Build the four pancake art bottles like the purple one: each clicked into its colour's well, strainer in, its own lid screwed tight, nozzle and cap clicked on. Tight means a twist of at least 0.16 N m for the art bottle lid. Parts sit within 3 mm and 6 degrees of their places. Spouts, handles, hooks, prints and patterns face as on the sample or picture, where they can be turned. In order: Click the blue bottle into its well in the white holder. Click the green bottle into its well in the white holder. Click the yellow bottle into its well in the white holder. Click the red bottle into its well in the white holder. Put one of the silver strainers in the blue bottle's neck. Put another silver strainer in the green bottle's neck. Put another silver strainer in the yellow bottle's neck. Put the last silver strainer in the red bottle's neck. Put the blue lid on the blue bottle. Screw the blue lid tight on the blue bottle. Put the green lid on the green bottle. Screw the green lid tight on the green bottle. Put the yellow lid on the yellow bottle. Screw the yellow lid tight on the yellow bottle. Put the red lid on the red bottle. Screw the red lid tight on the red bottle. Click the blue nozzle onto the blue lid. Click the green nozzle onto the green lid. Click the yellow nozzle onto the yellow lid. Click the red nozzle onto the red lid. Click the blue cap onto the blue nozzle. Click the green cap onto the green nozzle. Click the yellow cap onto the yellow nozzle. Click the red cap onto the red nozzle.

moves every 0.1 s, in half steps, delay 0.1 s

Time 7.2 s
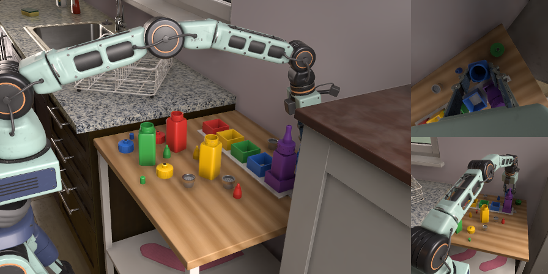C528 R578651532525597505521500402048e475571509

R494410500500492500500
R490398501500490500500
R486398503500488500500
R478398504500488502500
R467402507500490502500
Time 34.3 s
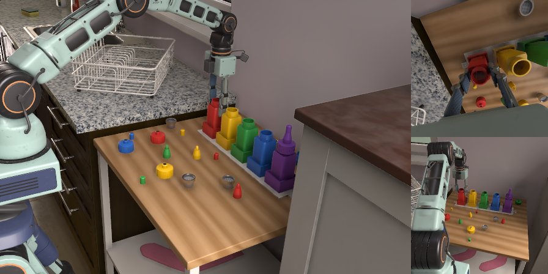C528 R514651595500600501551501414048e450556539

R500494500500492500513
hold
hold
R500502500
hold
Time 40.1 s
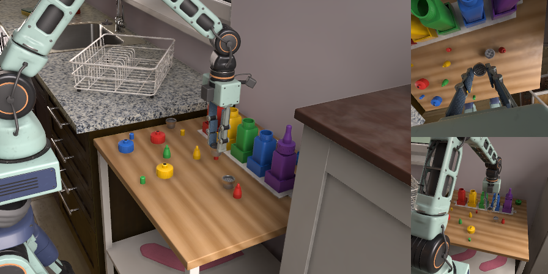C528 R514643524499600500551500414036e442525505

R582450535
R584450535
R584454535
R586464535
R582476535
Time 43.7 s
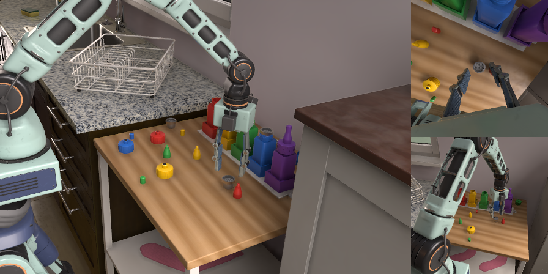C528 R521661516500600500594500466056e456535498

hold
R500500500
hold
hold
R500500498
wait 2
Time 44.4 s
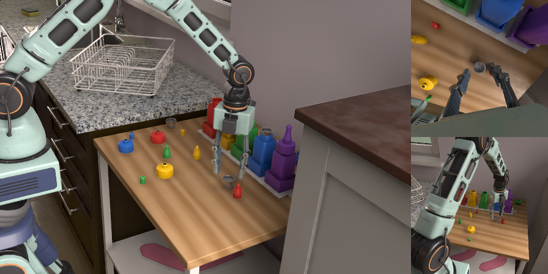C528 R521662516500600500594500466056e456535498

hold
R500514500
R500526500
R500524500
R500514500
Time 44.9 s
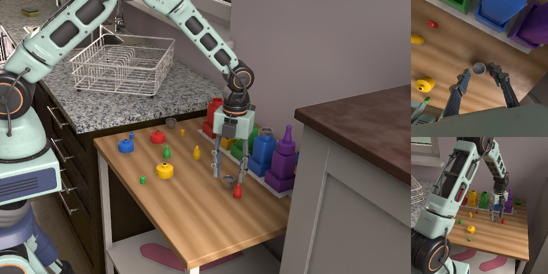C528 R521665516499600500594501466056e458537499

hold
hold
hold
R500500500500500500474
hold
hold
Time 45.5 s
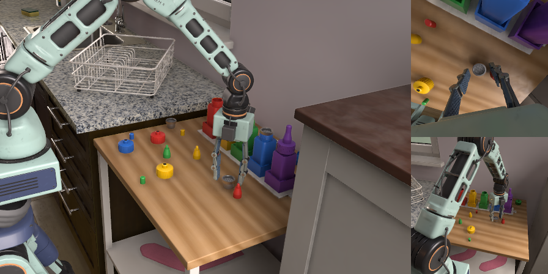C528 R521666515499600500594500466050e458537499

hold
hold
hold
R500500500500500500492
hold
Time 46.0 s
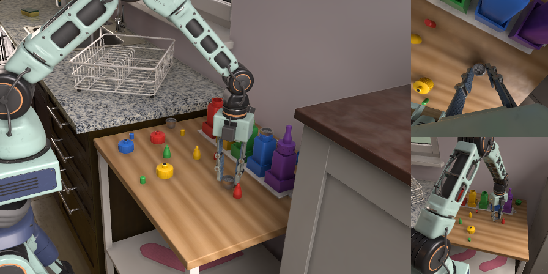C528 R521666515499600500594501466036e458537499

hold
hold
hold
R500478502500504500500
R502454504500510500500
R507430517500518500500
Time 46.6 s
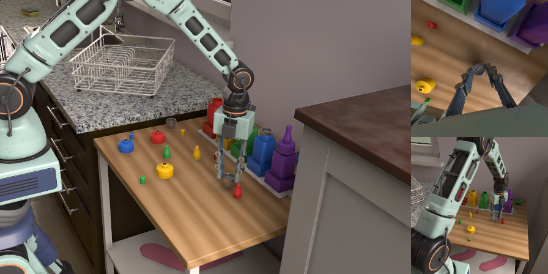C528 R521662516500600500593500463036e456535499

R512418531500524500500
R516416549500528500500
R521424560500530500500
R527430570500530500500
R530436577500528500500
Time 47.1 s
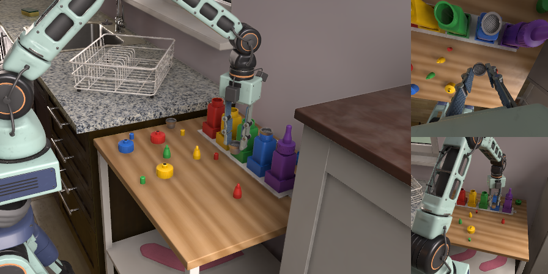C528 R525642527500600500582500443036e451531503

R532442583500528500500
R531450585500530500500
R531460585500530500500
R530474581500528500500
R521502562502528500500
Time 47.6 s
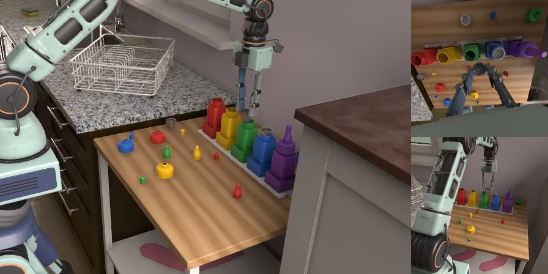C528 R533628550499600499563500423036e454539514

R515524537502526498500
R507522515500516498500
hold
R500500500
hold
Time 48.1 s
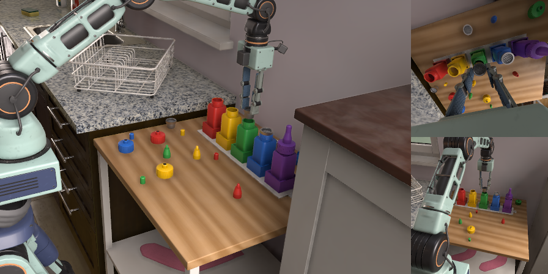C528 R536631557500600500551500414036e458546520

hold
R500510500
R500520502
R500530502
R500532500
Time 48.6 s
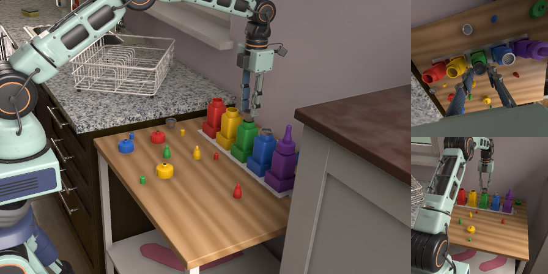C528 R536635557499600500551500414036e458547520

R500526500
R500516500502500500520
hold
hold
R500500500
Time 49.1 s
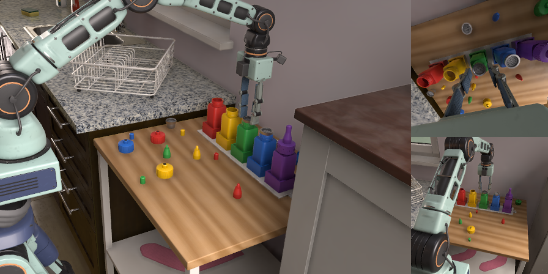C528 R536639557499600501551501414057e459548520

hold
hold
R508482505500500496500
R519468514502500494500
R543488534505500490500
R566524551507500489500
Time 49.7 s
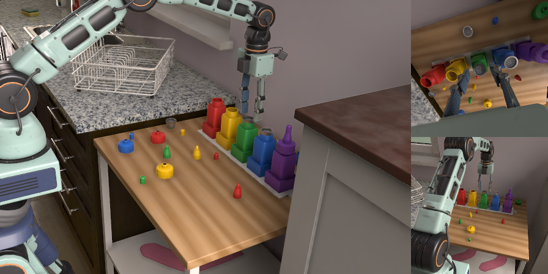C528 R539634559503600502551500414056e460550521

R576554558509500487500
R572566554509500485500
R559578543509500485500
R547586534509500485500
R530578520509500485500
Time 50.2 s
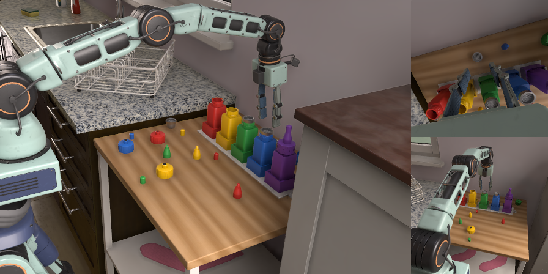C528 R556651572514599509551501414056e469574526

R515558511507500485500
R506530504505500490500
hold
hold
hold
